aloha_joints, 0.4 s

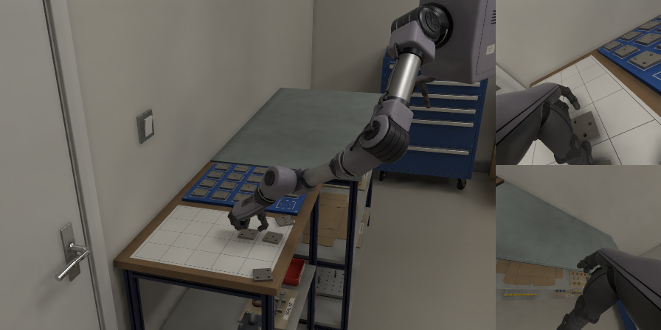R joints -41 69 129 16 -45 58, 363 -402 196, 0 0 -100, 100 0 0, 96, tips 15 -12 123, 26 105 124, 5 106 125, -16 106 122, -40 102 103. L joints -30 46 85 19 -25 58, 314 591 23, 8 -14 -99, -81 -59 2, 37, tips 15 -10 115, 24 -82 116, 5 -43 74, -11 -40 66, -27 -37 59. Torso joints 653. Base. Camera -676 1475 809, 68 -61 -40, -68 -74 -2
[-0.522, 0.810, 1.488, 0.338, -0.428, 1.014, 0.39, 0.015, -0.010, 0.115, 0.024, -0.082, 0.116, 0.005, -0.043, 0.074, -0.011, -0.040, 0.066, -0.027, -0.037, 0.059, -0.722, 1.208, 2.258, 0.272, -0.779, 1.005, 1.00, 0.015, -0.012, 0.123, 0.026, 0.105, 0.124, 0.005, 0.106, 0.125, -0.016, 0.106, 0.122, -0.040, 0.102, 0.103, 0.653, 0.000, 0.000, 0.000]

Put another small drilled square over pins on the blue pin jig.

[-0.510, 0.799, 1.476, 0.342, -0.429, 0.995, 0.39, 0.015, -0.011, 0.115, 0.024, -0.082, 0.117, 0.005, -0.043, 0.074, -0.011, -0.040, 0.066, -0.027, -0.038, 0.059, -0.728, 1.217, 2.257, 0.266, -0.774, 1.018, 1.00, 0.015, -0.012, 0.123, 0.026, 0.105, 0.124, 0.005, 0.106, 0.125, -0.016, 0.106, 0.122, -0.040, 0.102, 0.103, 0.653, 0.000, 0.000, 0.000]
